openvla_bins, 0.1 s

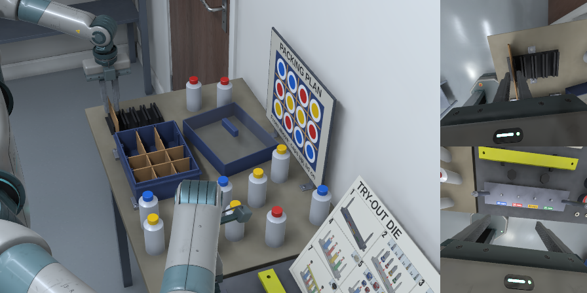R -38 291 1238, -1 77 64, 30 61 -73, 128. L -326 -119 1958, -1 77 63, 94 -21 27, 19. Base. Camera 1228, 1 -77 -64

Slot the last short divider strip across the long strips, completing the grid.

128 128 128 128 128 128 255 128 128 128 128 128 128 38 128 128 128
